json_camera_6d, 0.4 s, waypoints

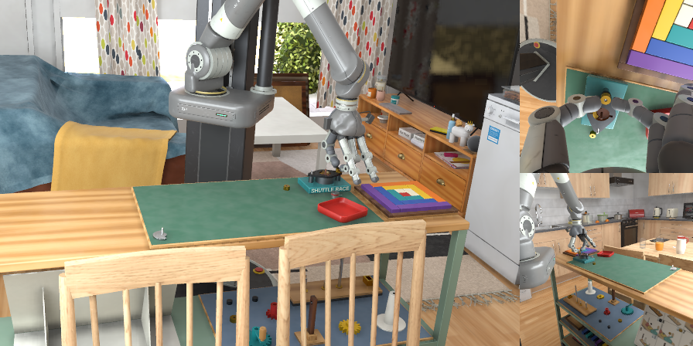R 226 -14 1767, -6 94 35, 47 33 -82, 15, tips 0 -20 158, 30 122 159, 0 18 161, -30 124 157. Base. Camera 1494, 6 -94 -35
{"arm": {"position": [0.226, -0.014, 1.767], "rotation": [0.883, -0.112, 0.457, 0.466, 0.334, -0.819], "gripper": 0.015, "thumb": [0.000, -0.020, 0.158], "index": [0.030, 0.122, 0.159], "middle": [0.000, 0.018, 0.161], "ring": [-0.030, 0.124, 0.157]}, "base": [0.000, 0.000, 0.000]}

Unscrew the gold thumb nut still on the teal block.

{"arm": {"position": [0.225, -0.013, 1.767], "rotation": [0.927, 0.183, -0.327, -0.370, 0.304, -0.878], "gripper": 0.015, "thumb": [0.000, -0.020, 0.158], "index": [0.030, 0.126, 0.155], "middle": [0.000, 0.018, 0.161], "ring": [-0.030, 0.124, 0.158]}, "base": [0.000, 0.000, 0.000]}
